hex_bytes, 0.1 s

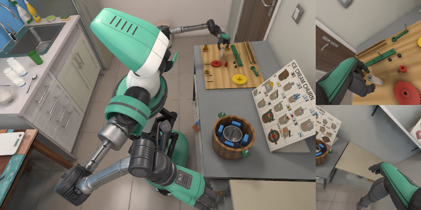R 22 573 126, 0 100 0, 94 0 -33, 96, tips 15 -12 123, 21 106 124, 4 106 125, -13 107 122, -28 104 102. L 376 902 1166, 1 100 0, -98 1 -19, 22, tips 15 -21 124, 15 -72 126, 7 -44 74, -10 -40 66, -21 -39 60. Base. Camera 1004, -10 80 60, 99 13 0

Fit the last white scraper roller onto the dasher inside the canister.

800800800800800800000800800800800800800800800800800800800800800800800800800800800800C75800800800800800800800800800800800800800800800800800800
